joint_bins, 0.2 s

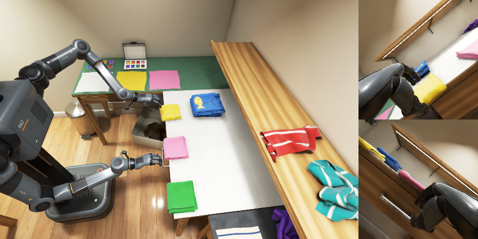R joints 5 11 -26 81 -72 -21 88, 641 -104 759, 66 4 -75, 74 5 67, 30, tips 17 24 123, 26 70 125, 6 70 124, -15 70 121. L joints 76 75 -111 104 -22 -40 132, 664 230 874, 52 -3 -85, -85 5 -52, 60, tips 17 -8 124, 27 -85 124, 6 -85 124, -16 -85 121. Torso joints 601. Base. Camera 656 -577 1721, 14 62 -77, 99 -15 5

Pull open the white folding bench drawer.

136 130 116 120 116 113 151 80 128 128 128 128 128 128 128 128 128 128 128 128 128 128 128 128 128 128 128 159 128 128 128 128 128 128 128 128 128 128 128 128 128 128 128 128
